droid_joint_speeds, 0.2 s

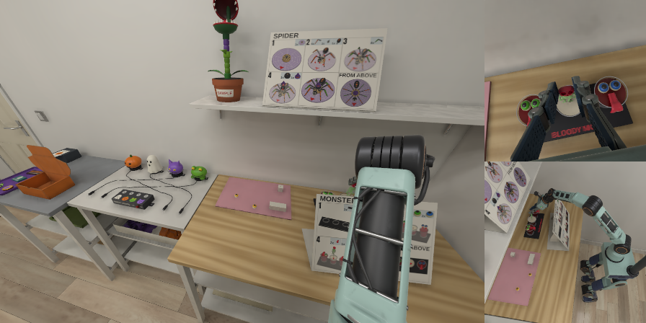R joints 18 45 -27 78 -116 -37 -73, 692 -361 192, 64 -9 -76, -10 -99 4, 27. Torso joints 357. Base. Head 5 31. Camera 10 143 697, 85 7 -52, 9 -100 0

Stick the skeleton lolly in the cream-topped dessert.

[0.00, 0.00, 0.00, 0.00, 0.00, 0.00, 0.00, 0.70, 0.000, 0.000, 0.000, 0.00, 0.00, 0.00]
